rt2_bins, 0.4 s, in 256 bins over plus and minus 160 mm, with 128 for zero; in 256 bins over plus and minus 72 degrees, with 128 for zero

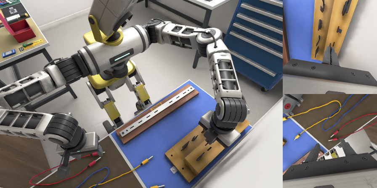R 364 -301 877, 0 0 -100, -44 -90 0, 66. L 566 83 854, 0 0 -100, 100 4 0, 2. Base. Camera 631 -213 1439, -53 29 -79, 56 82 -7

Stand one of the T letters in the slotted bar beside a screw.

0 128 128 128 128 128 128 101 60 113 129 128 128 128 255 128 128 128
